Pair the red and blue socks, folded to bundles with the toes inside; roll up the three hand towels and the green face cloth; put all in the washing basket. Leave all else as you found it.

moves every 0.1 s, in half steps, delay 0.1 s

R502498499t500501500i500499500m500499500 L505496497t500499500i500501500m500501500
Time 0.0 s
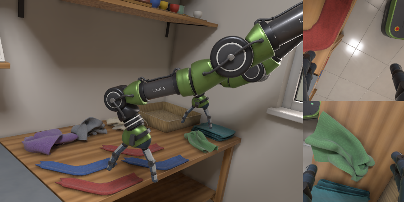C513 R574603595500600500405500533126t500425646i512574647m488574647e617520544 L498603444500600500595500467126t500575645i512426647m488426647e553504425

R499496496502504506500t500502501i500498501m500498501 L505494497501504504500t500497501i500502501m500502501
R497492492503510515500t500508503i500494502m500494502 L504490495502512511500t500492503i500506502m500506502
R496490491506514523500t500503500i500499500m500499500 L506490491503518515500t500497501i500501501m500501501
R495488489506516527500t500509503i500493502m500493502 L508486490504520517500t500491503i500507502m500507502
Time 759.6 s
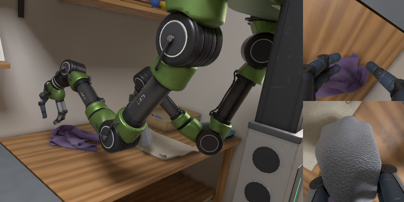C513 R495595533497600503514504401000t500501640i512503644m488503644e569588499 L408593517490599509407487534045t500531646i512469647m488470647e485576449

hold
hold
R501502498
R496520488500504500500 L507498493
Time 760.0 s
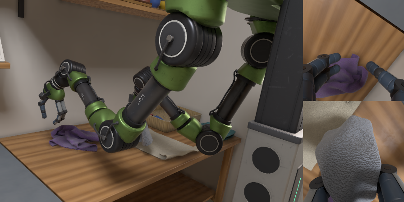C513 R495595533497600503514504401000t500501640i512503644m488503644e569588499 L408593517490599509407487534045t500531646i512469647m488470647e485576449

R493542477500508500500 L511498486
R490558470500510500500 L515498484
R490564467498512499500 L516496482
R490566467497512501500 L518496483
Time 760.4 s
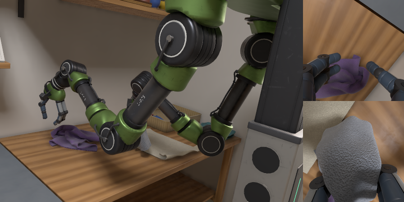C513 R493601530497600503510504401000t500501640i512503644m488503644e570589497 L409593515490599509407487534045t500531646i512469647m488470647e486577448

R490566467499512502500 L518498483
R490566467499512502500 L517498485
R490560470500510500500 L515496484
R492542479500508500500 L512498489
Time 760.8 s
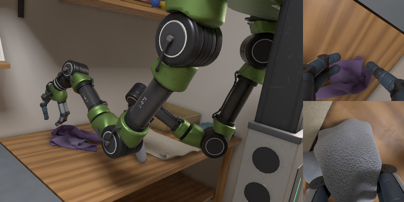C513 R491612524497600503503503400000t500501640i512503644m488503644e573590496 L412593513490599509407487534045t500531646i512469647m488470647e488579446

L507498493
R500506496
hold
hold
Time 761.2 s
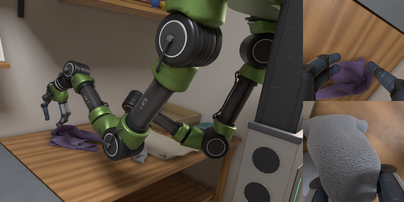C513 R490618522497600503499503400000t500501640i512503644m488503644e573590495 L413593511490599509407487534045t500531646i512469647m488470647e489580445

hold
hold
L500498500
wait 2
L501498498
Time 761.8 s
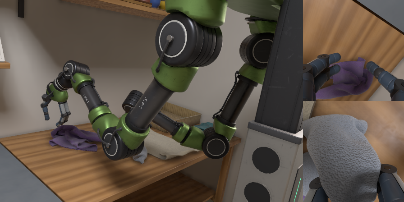C513 R490618522497600503499503400000t500501640i512503644m488503644e573590495 L413593511490599509407487534045t500531646i512469647m488470647e489580445

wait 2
R497502493500498500500t500511493i500488494m500488494
R492504486500496500500t500502499i500496498m500497498
R490506482t500486504i500510502m500510502
R490506479498496499500t500486505i500509503
